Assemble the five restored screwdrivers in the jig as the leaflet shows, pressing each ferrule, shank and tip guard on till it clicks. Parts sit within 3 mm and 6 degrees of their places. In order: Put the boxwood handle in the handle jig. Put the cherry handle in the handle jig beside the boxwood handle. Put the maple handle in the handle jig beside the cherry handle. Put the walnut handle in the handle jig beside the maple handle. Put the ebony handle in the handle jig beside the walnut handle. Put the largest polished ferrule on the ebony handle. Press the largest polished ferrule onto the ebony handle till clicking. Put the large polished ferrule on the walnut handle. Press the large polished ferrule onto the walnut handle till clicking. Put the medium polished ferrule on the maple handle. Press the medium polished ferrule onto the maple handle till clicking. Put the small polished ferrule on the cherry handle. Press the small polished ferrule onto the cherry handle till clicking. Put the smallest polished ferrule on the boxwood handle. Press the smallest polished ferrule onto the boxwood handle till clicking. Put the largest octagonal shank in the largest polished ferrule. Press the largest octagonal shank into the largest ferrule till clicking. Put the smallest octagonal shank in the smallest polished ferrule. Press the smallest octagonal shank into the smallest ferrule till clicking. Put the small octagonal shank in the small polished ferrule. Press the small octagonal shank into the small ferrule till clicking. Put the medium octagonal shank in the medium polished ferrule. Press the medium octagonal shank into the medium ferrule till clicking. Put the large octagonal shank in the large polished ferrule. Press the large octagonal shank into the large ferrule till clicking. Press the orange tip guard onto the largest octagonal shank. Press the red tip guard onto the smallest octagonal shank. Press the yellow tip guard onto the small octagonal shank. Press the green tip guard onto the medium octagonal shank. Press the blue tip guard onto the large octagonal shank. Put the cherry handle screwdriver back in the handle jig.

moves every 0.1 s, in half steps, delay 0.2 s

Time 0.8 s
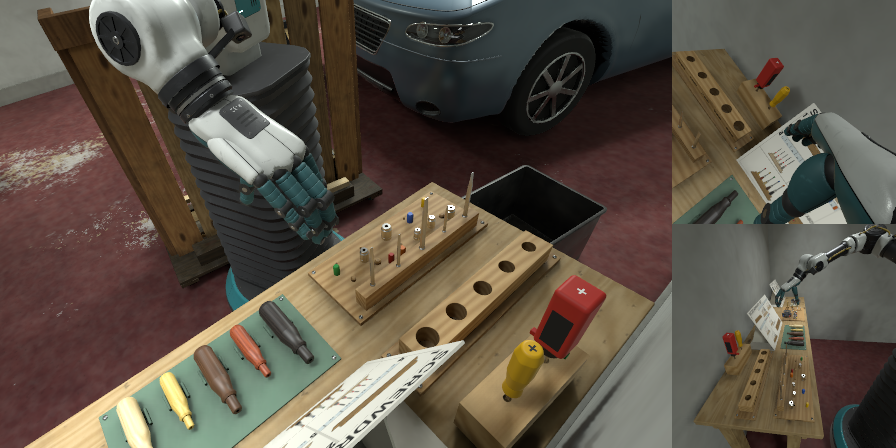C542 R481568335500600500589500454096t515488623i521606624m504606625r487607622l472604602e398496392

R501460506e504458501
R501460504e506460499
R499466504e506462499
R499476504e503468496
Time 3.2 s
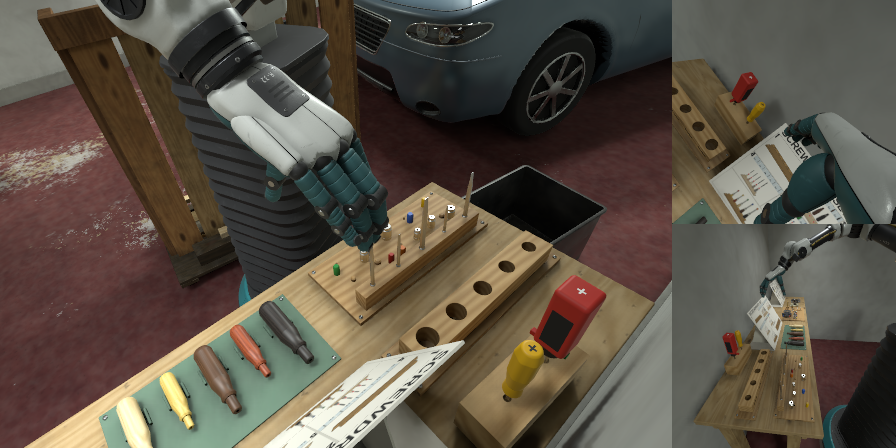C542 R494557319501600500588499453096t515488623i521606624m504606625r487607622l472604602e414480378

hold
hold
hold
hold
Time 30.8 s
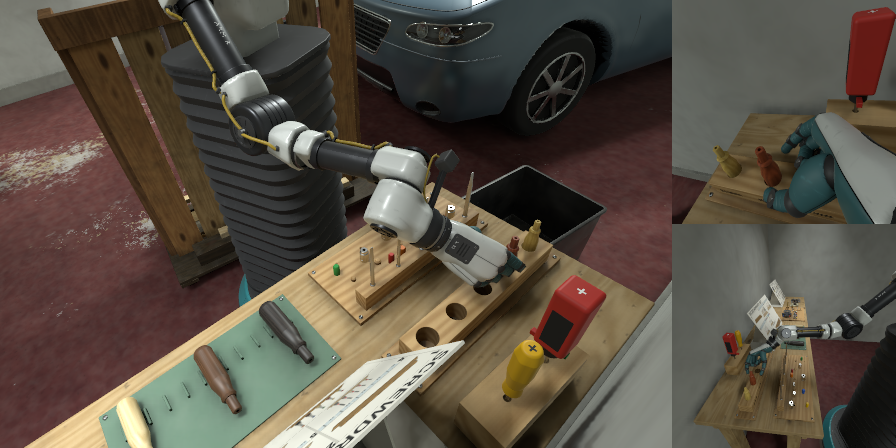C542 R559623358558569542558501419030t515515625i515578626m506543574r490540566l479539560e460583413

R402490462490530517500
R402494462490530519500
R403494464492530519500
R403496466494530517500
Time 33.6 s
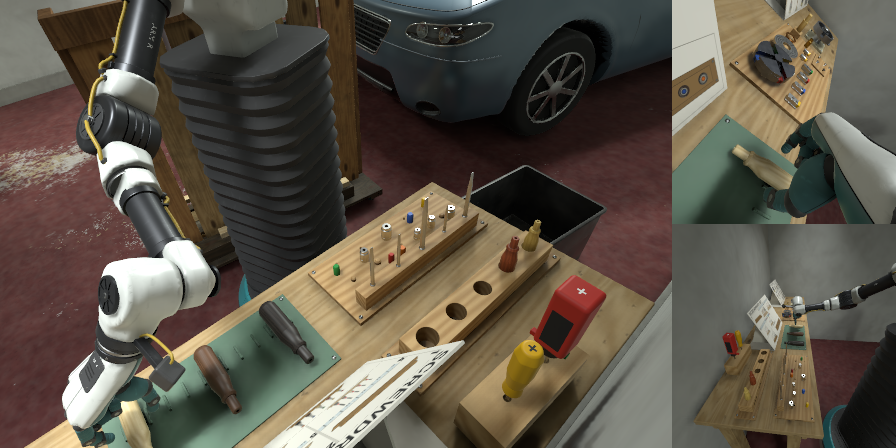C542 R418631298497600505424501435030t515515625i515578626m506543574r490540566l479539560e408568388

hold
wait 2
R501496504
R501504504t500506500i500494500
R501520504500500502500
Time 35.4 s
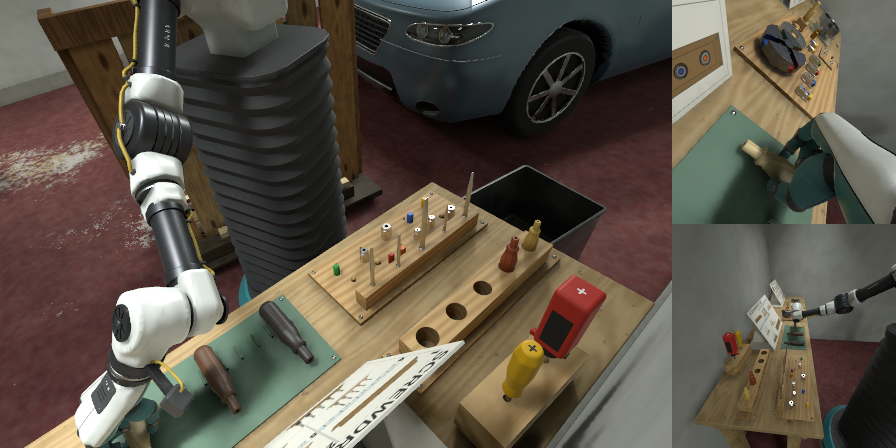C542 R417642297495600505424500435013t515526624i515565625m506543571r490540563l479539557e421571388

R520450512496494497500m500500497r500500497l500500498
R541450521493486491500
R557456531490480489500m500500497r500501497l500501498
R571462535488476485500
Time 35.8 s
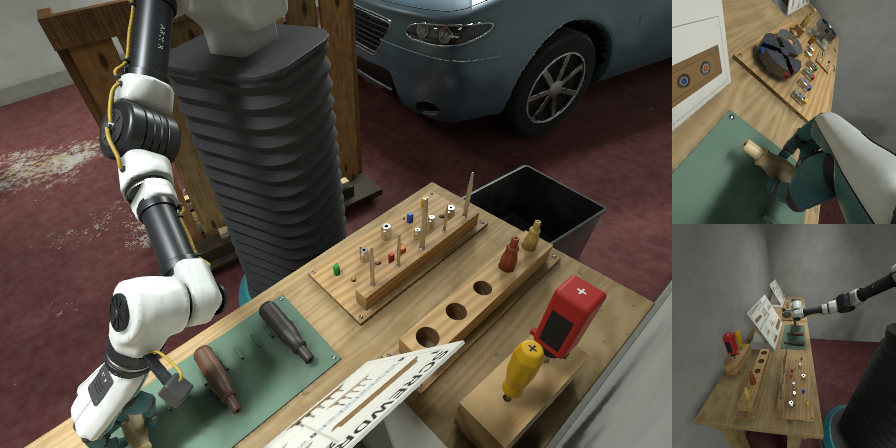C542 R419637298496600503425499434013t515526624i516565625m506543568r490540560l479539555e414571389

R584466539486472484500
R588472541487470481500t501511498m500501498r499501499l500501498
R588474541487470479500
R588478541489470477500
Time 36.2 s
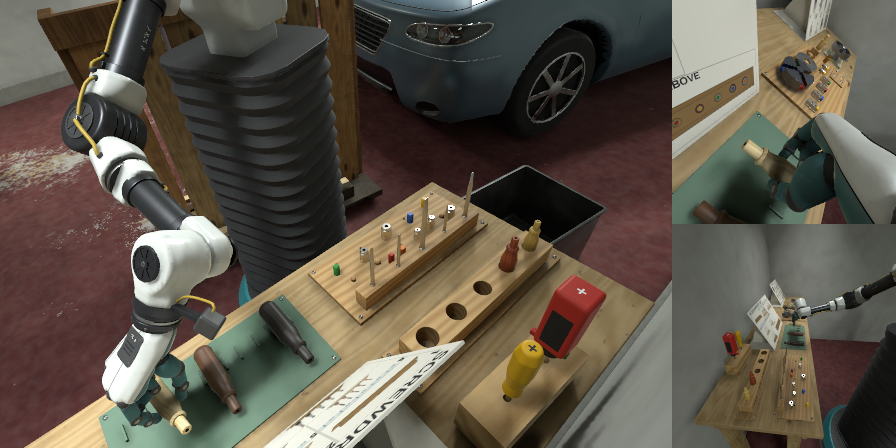C542 R434629304505600494437499422013t515526624i516565625m506543565r490541557l479540553e399569392

R586480539489470477500t501511497m500501499r500501499l500501500
R586484537491470477500
R586486537491470477500
R586486537493470475500
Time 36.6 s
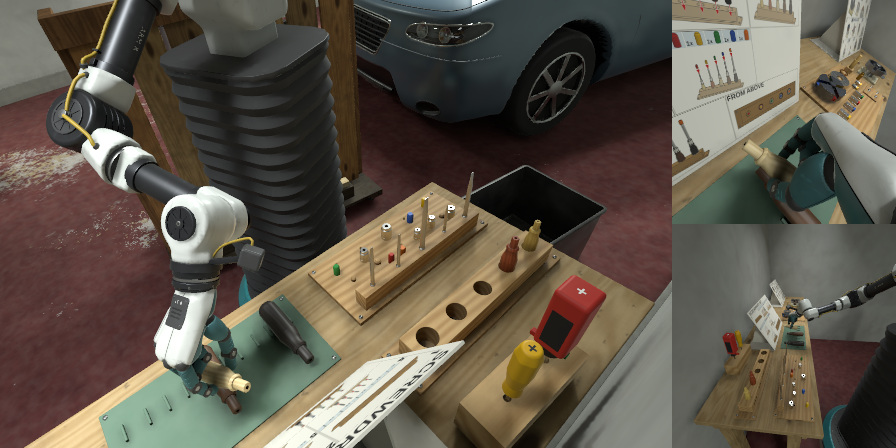C542 R452625312522597489455499411014t515526625i516565625m506545563r490542557l478541551e393568395

R584486537493472475500
R584486537495472474500
R586486537495470474500
R585484535497470476500
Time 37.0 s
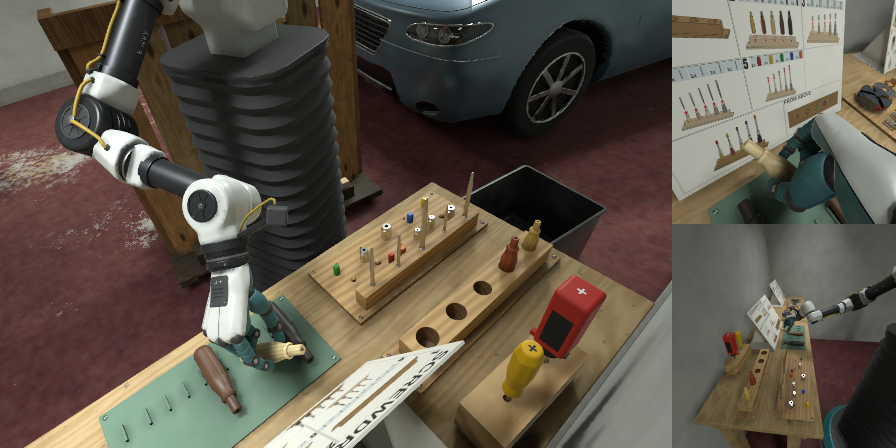C542 R471622319540591490475500403014t515527624i516566625m506545563r490542556l478542551e393572398

R587484535499470476500
R587484535501472474500
R585486535501472474500
R587486535501470476500
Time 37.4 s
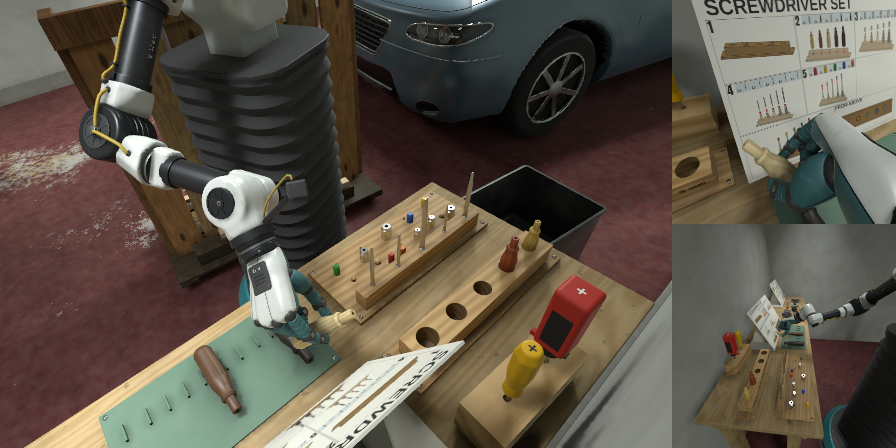C542 R490619327557582498497500400014t515527624i516566625m506545563r490542556l478542551e398578402

R587486535503470475500
R587486535505472477500
R589488535507472477500
R587490533507470477500
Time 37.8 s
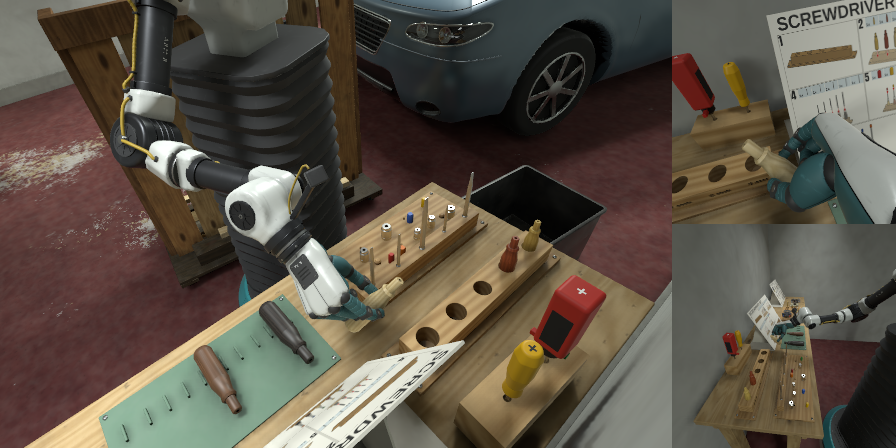C542 R508617334570570513518500402014t515527624i516566625m506545563r490542556l478542551e408584405

R587490533509470477500
R589490533511472478500
R591492534511470478500
R594492536512470480500
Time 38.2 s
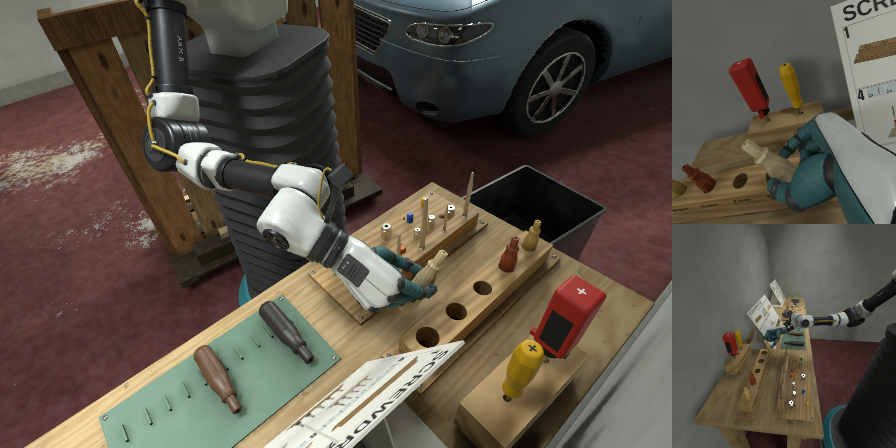C542 R528614342576556531538500408014t515527624i516566625m506545563r490542556l478542551e422586405

R592492536512472480500
R579494530512476484500
R560494524511480489500
R532494516505488493500
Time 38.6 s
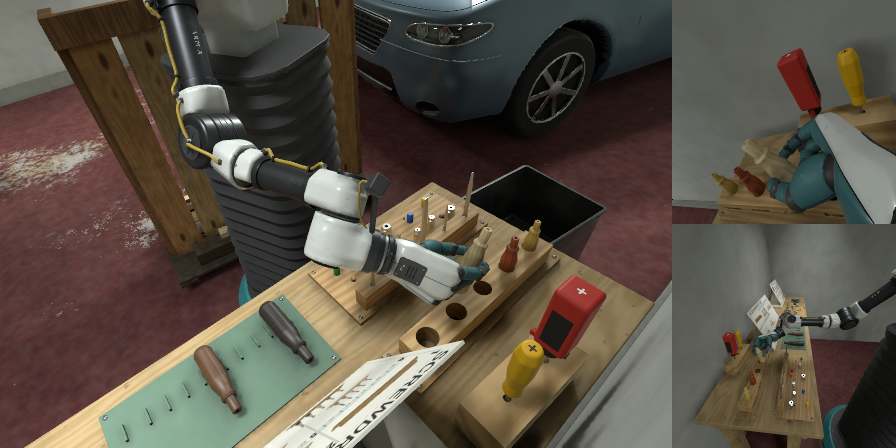C542 R547613349575541551556500417014t515527624i516566625m506545563r490542556l478542551e441583402

R509494507
hold
hold
R499496504
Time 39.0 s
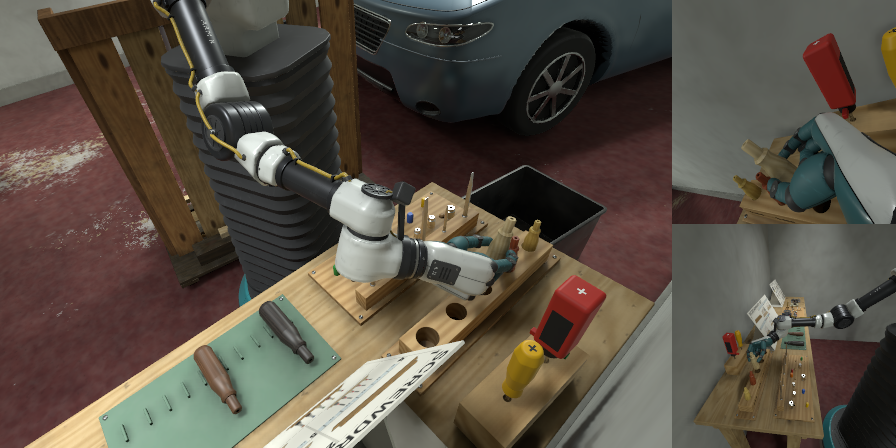C542 R556613352573534560564500423014t515527624i516566625m506545563r490542556l478542551e451577400

R501506504
R501522506
R499530506
R497526506
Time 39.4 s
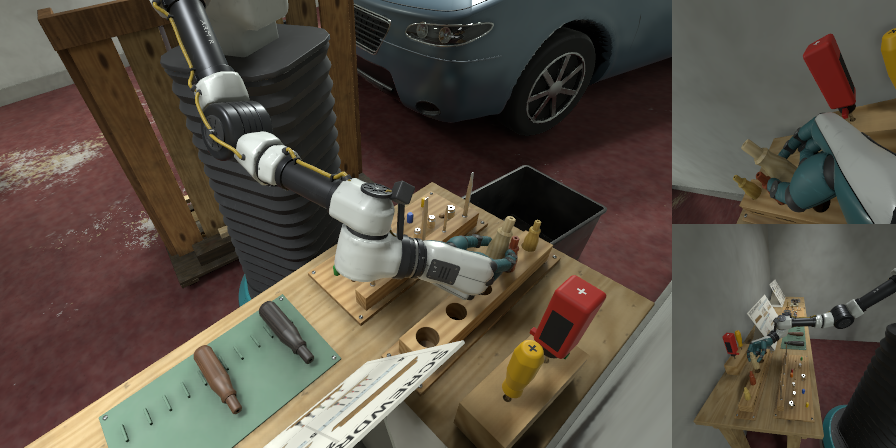C542 R556613353572534560564500423014t515527624i516566625m506545563r490542556l478542551e452577400

R499516504
R498510502
R496506503
R494502499
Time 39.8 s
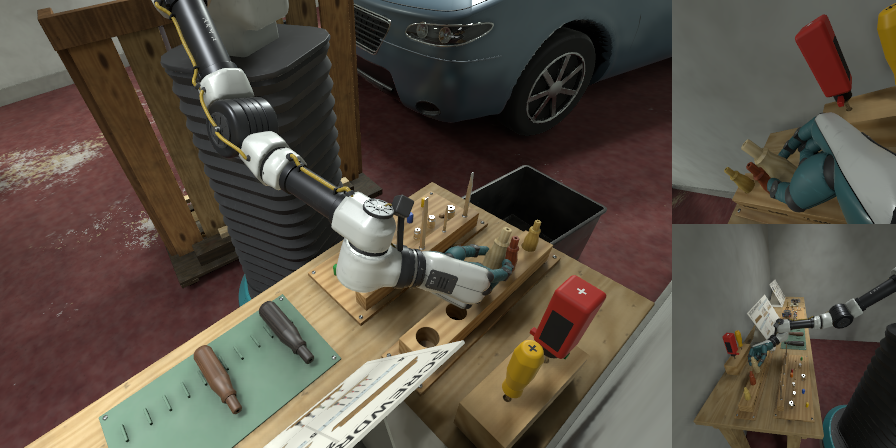C542 R556619353572534560564500423014t515527624i516566625m506545563r490542556l478542551e455576399

R492500497t503510498i501490498r500501499
hold
hold
hold
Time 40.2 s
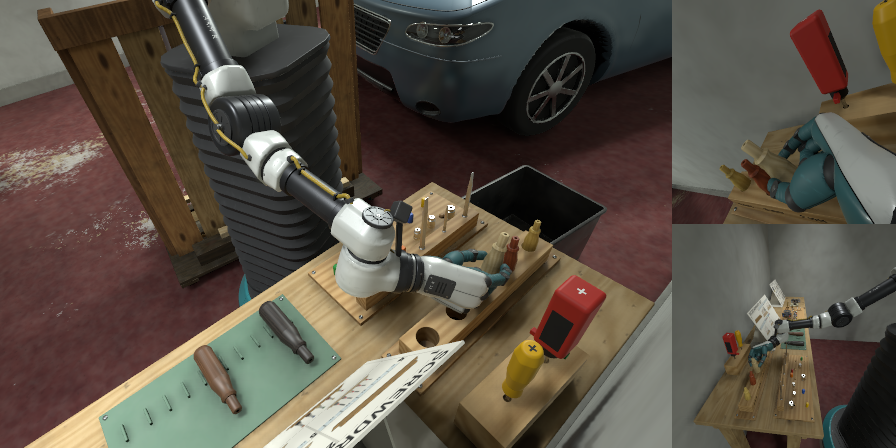C542 R555621352572534560564500423014t515527624i516566625m506545563r490543556l478542551e456574399

hold
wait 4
R490496499
R483498496
R485502494499500504500
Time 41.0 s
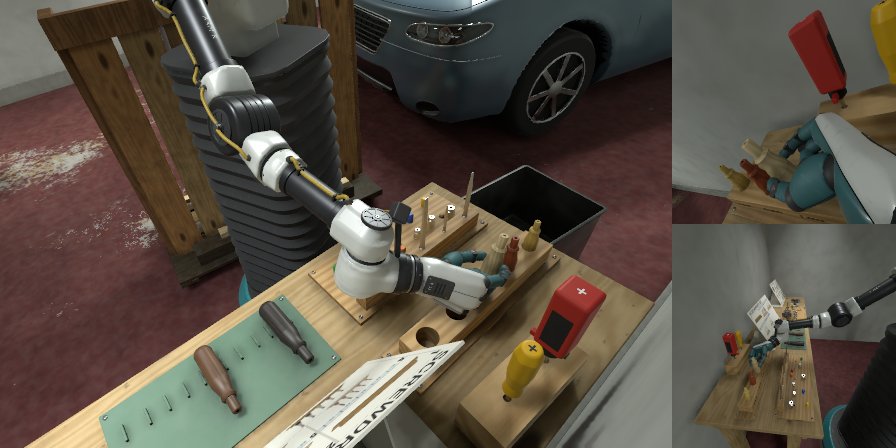C542 R555621352572534560564500423014t516527624i515566626m506545562r490543556l478542551e456574398

R492504497495500509500
R498504500489500511500t500510498
R501506504488500514500
R501506504488500514500
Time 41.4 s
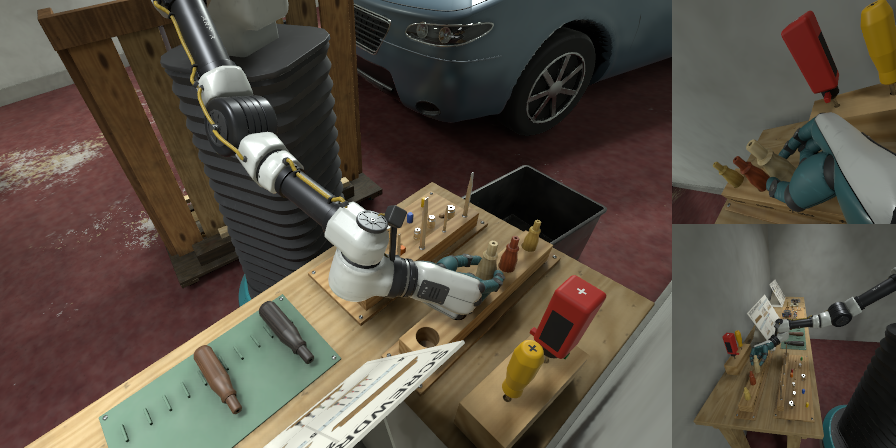C542 R552622350571537559564501423013t517527624i515566626m506545562r490543556l478542551e455574398

R499508504488500516500t500508498i501491498
R499506504488500516500t500507498i501492498
R501506504486500514500m500500501r500500501
R503506504488500514500l501499501
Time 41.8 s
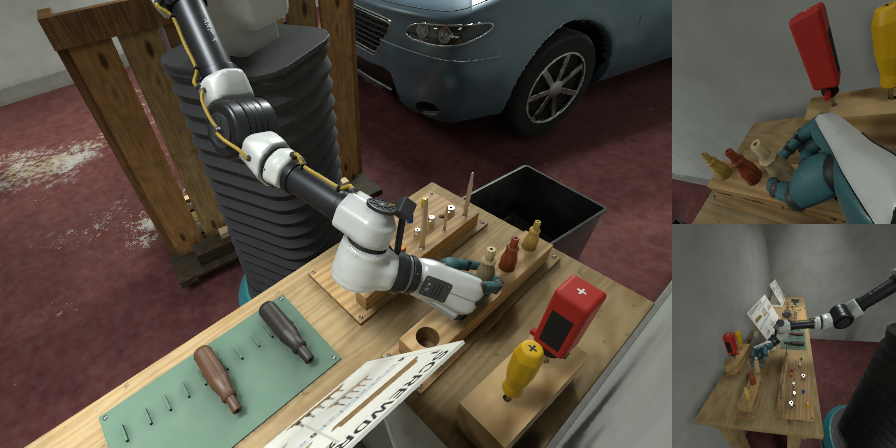C542 R552625351567550556564501423013t516527624i515566626m506545562r490543556l478542551e454577400

R501506504489500511500
R499502504493500507500
hold
R499502504t498509498i501491498
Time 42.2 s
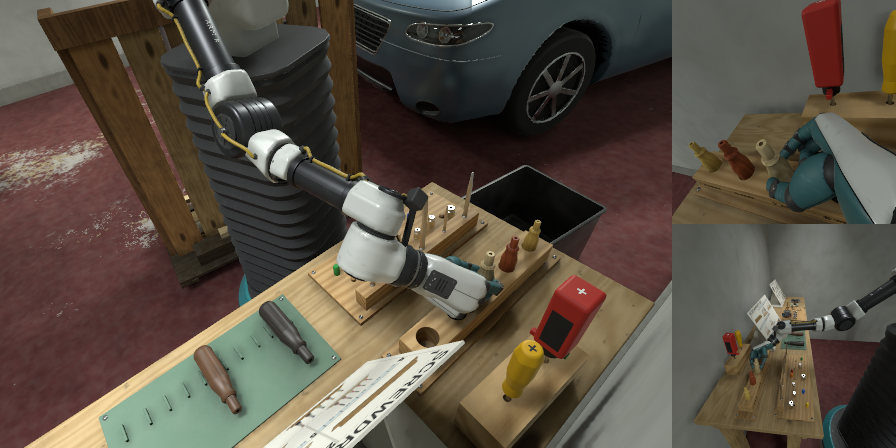C542 R553627350561560551564500423014t517526624i515566625m506545563r490543557l478541552e455578403

Rt498510498i501490497l500500499
Rr500500499
R499500504t499505499i501495499
R499498504t500500499i500500501r500500501l500500501
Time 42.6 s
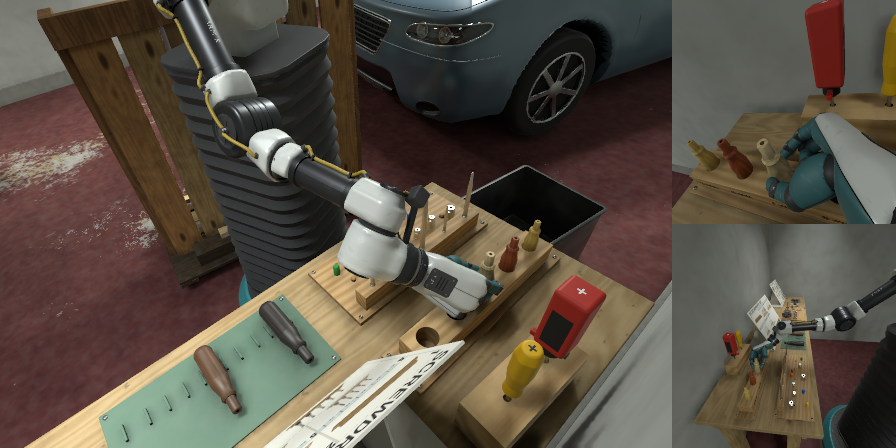C542 R553627350561562550564500423014t517527624i515566625m506545563r490543557l478541552e456578403

R497490504t500498500i500502500r500500501
R494476503500502502500t500496500i500504500
R481470496497508504500t499490500i500511499m500500502r500499502l500500502
R460476489493518509500t499490500i500512499m500499505l501499504
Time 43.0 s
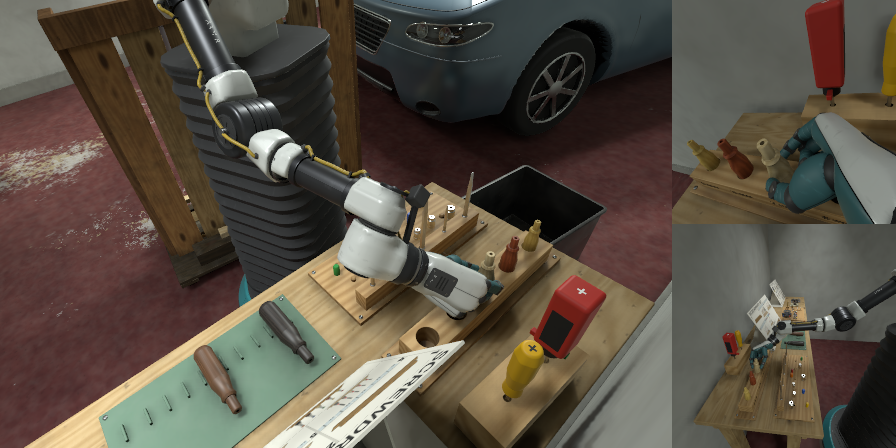C542 R552627350561562550564500423016t517525624i515567626m506545563r490543557l478541552e455579403

R441488484490526513500t499493500i500508500m500500506r500497504l500500503
R433492479488530516500t499497500m500500506r500498504l501498505
R431494479490530517500m500499505r500498504l501498503
R431496481490532519500m500499504r500500502l501499503
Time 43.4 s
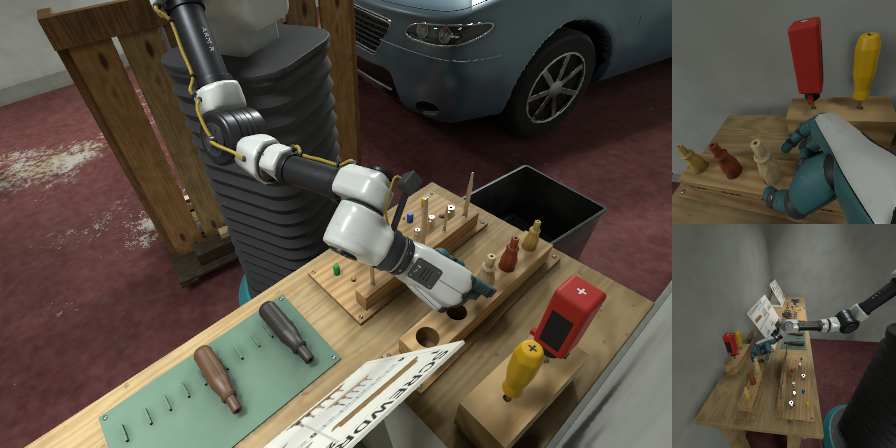C542 R545624347561568540554501416031t516515624i515579625m506544568r490541560l478540555e446585407

R429496483490532519500r500500502
R427496485492532519500
R428496487495532521500r500500502
R426498488495534521500
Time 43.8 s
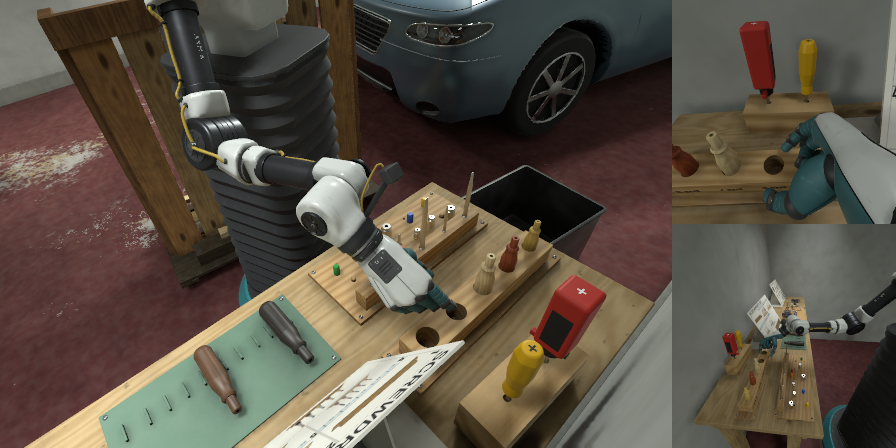C542 R530623342559578521534500406032t515514624i515580626m506544574r490540564l479539559e434589411

R423500486497534523500r500501501
R425502486499532522500
R427502483499532522500
R425502484501532522500
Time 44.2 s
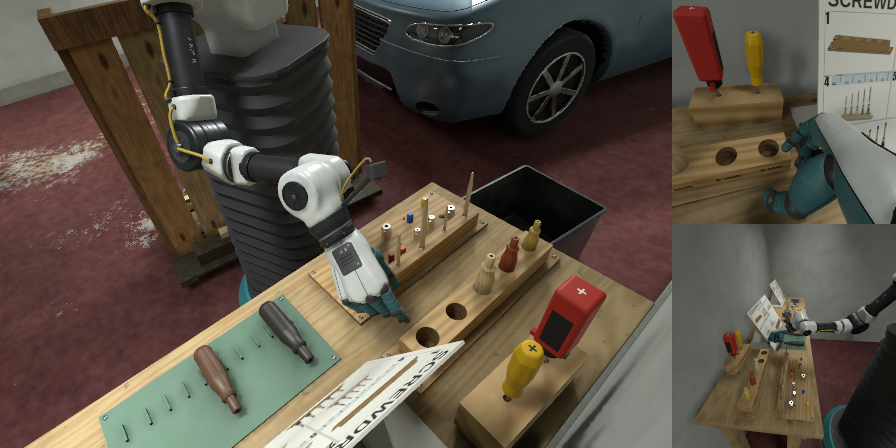C542 R514624339550587505510500401032t515514624i515580626m506544574r490540566l479539559e426591414

R427502481503532522500
R427504479503532522500
R424506478505532524500
R426506477505532524500
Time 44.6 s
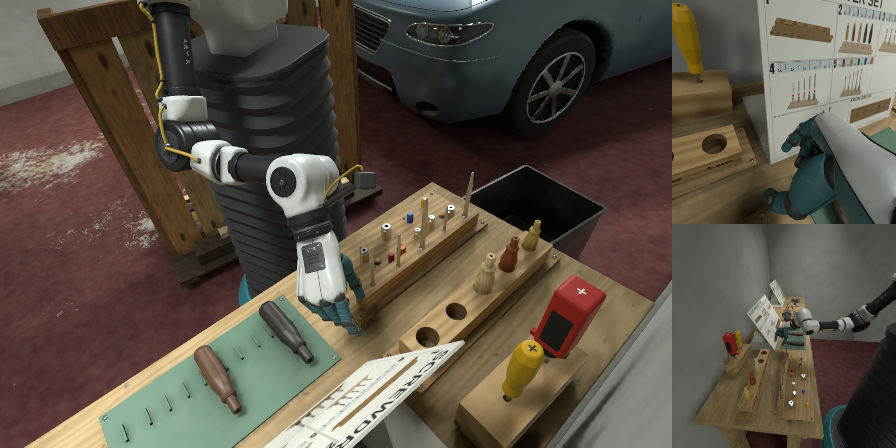C542 R498624334536593496487500401032t515514624i515580626m506544574r490540566l479539559e421590413

R426506477507532521500
R424506478509532521500
R424506476509532521500
R424506474509532521500
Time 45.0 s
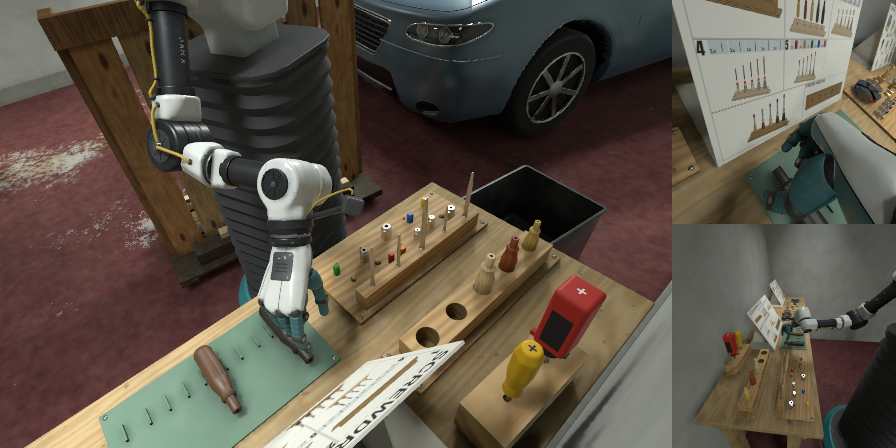C542 R481626329520598492464500407032t515514624i515580626m506544574r490540566l479539559e419588409

R424506476511532519500
R424506476513532519500
R422506476514532516500
R422506476514532516500
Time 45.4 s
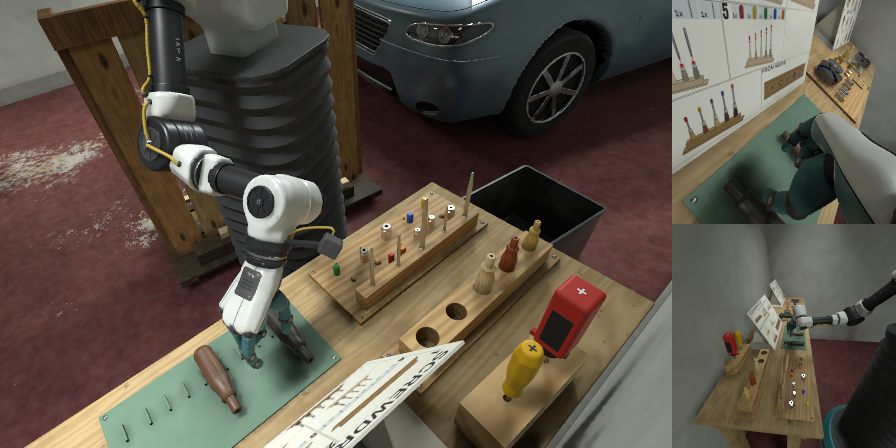C542 R464629324505600497443500418032t515514624i515580626m506544574r490540566l479539559e418584403

R430504477512530515500
R445504481511524511500
R464502491507514507500
R484498498
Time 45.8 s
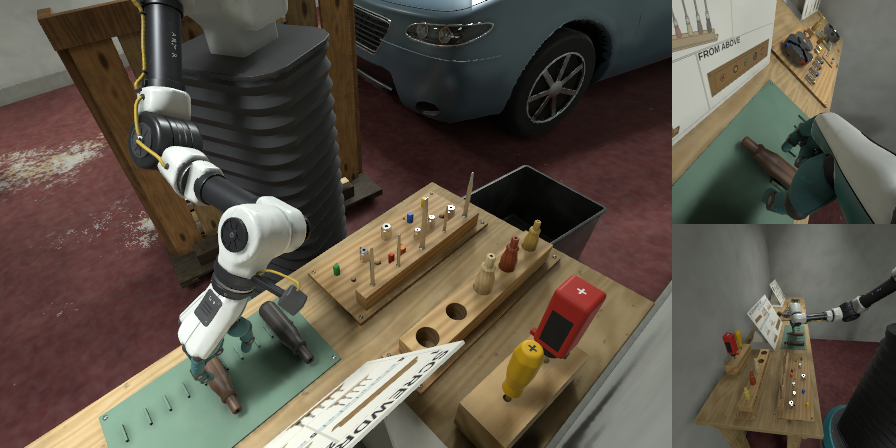C542 R448631319494600507426500433032t515514624i515580626m506544574r490540566l479539559e420580397

hold
hold
hold
hold
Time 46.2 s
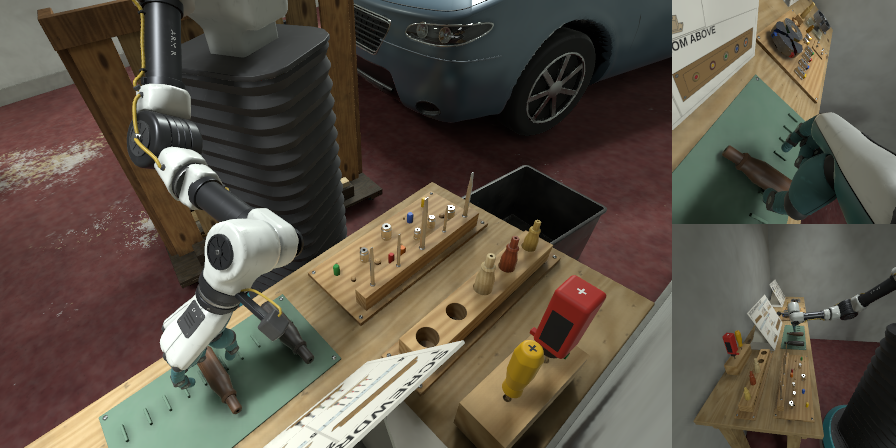C542 R443631317491599511422500438032t515514624i515580626m506544574r490540566l479539559e421578395

hold
R502496500
R502498500
R502498500
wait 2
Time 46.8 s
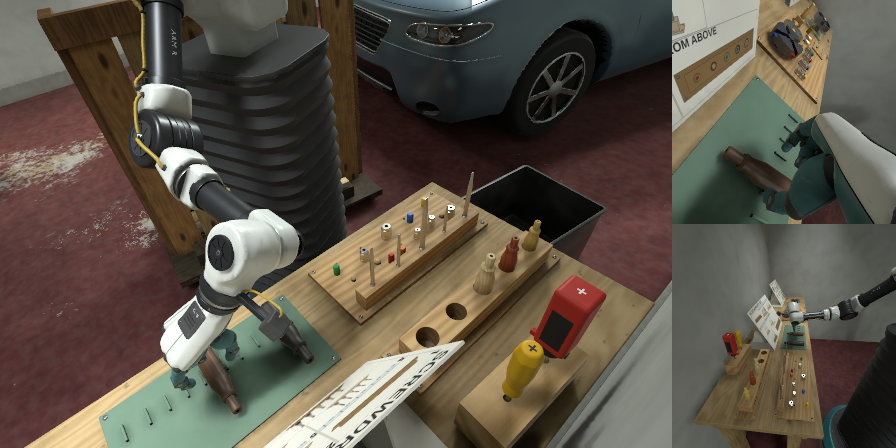C542 R443631317491599511422500438032t515514624i515580626m506544574r490540566l479539559e421578395

hold
R501512504t500505500i500495500
R501528504500498500500
R501536504t500505500i500495500
R500534502500496500500t500504500i500495500
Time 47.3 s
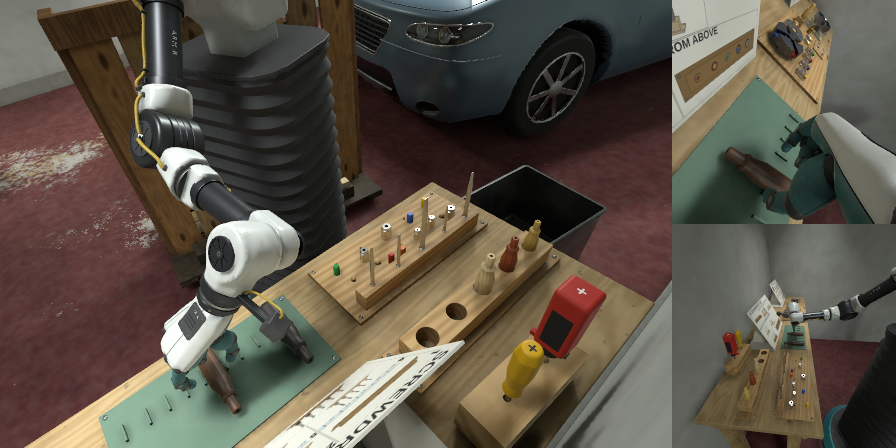C542 R443633317491599511422500438031t515515624i515579626m506544574r490540566l479539559e422578396

R498528502i499495500
R499516504t499503500i499494500
R501506504t500503500i500494500
Rt499504500i500494500
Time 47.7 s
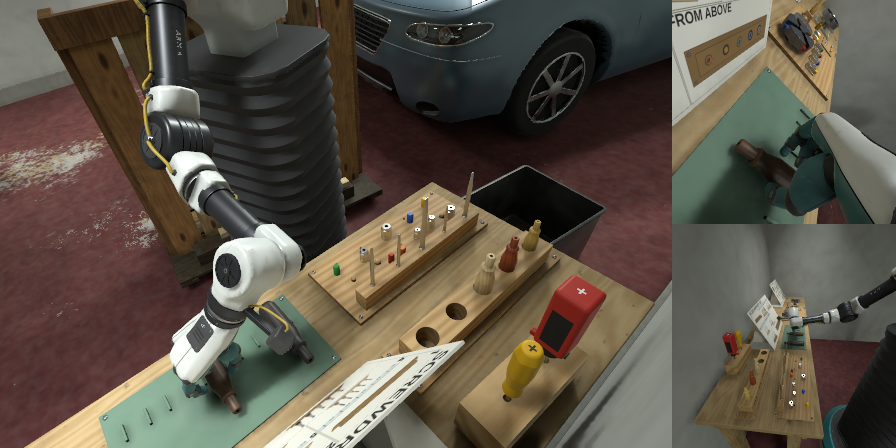C542 R443640317491599511423500436022t516521624i515572626m506544574r490540566l479539559e425580397

Rt500504500i501493499
Rt500501500i500496499
Rt501506499i501492498m500500499r500500499l500500499
R500494502t501512497i501488496m500500497r500500497l500500497
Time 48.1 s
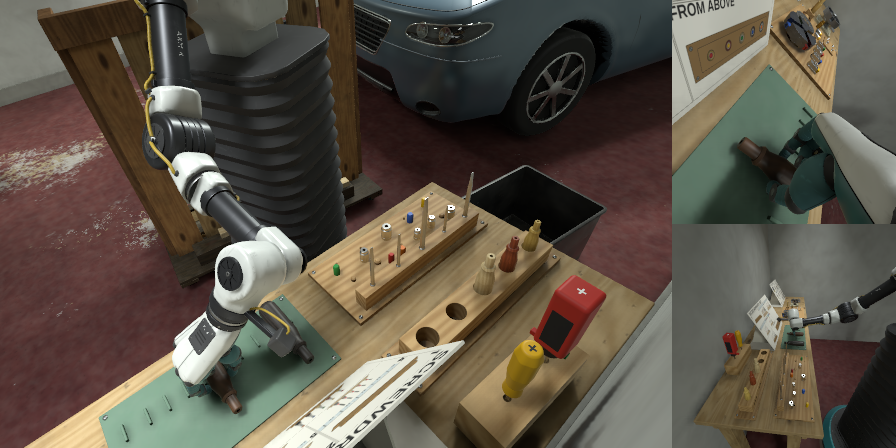C542 R443641317491599511423500436017t515523624i515567626m506544574r490540566l479539559e425580398

R503474504498500498500t501513497i502487496
R511454507496496497500t501514497i502486496m500500497r500500497l501500497
R532444512491488491500i502487497m500500497r500500497
R553446521486480486500m500500497l501501498
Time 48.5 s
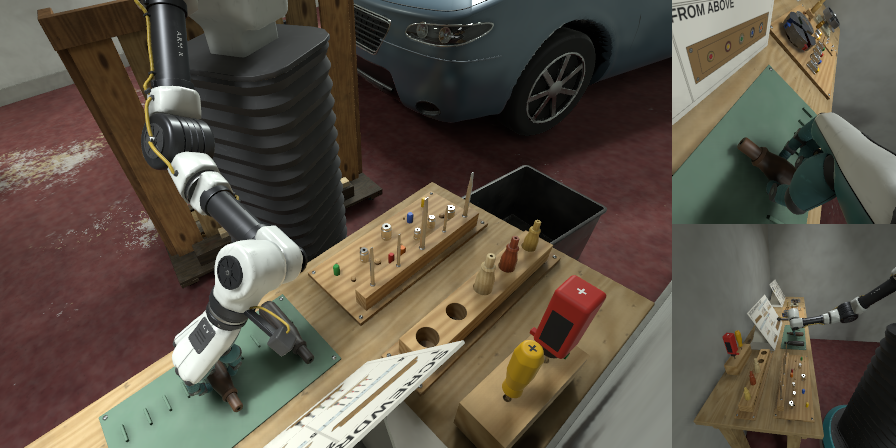C542 R443640317492599511423500436016t515523624i515565625m506544571r490540563l479539557e424580397

R564454526482476482500m500500497r500500497l500500498
R566462526481474480500
R568466523483472478500m500500497r499500497l500500498
R565468520485474478500
